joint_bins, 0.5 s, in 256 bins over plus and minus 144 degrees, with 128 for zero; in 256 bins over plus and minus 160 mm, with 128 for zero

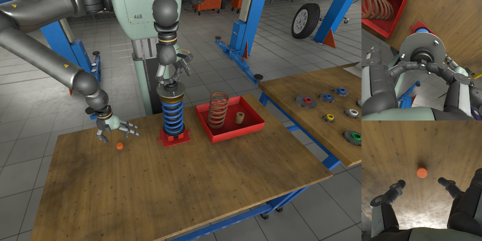R joints 88 50 -122 110 -58 -13 56, 430 -280 76, 0 0 -100, -1 100 0, 71, tips 0 -46 145, 23 103 129, 0 43 147, -23 102 129. L joints 134 4 -126 111 -45 30 -42, 445 0 333, 0 1 -100, 53 -85 -1, 15, tips 0 18 128, 23 -87 141, 0 -15 131, -23 -84 143. Torso joints 770. Base. Camera 990 -126 686, -67 20 -72, 30 95 -2

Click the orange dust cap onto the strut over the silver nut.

128 128 128 128 128 128 128 144 128 128 128 128 128 128 128 128 128 128 128 128 131 126 125 128 133 129 77 1 128 128 128 128 129 129 128 128 128 128 128 128 127 128 128 128
